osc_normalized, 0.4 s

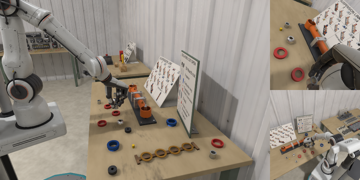R 476 -77 96, -3 -1 -100, 93 35 -3, 16, tips 22 48 176, 34 85 178, 9 85 177, -14 60 80, -31 60 73. Base. Camera 115 -902 549, 48 79 -38, 85 -53 -3

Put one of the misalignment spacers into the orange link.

[0.388, 0.354, 0.077, 0.001, 0.010, -0.258, 0.98, 0.000, 0.000, 0.000, 0.000, 0.000, 0.000, 0.000, 0.000, 0.000, 0.000, 0.000, 0.000, 0.000, 0.000, 0.000, 0.000, 0.000, 0.000]
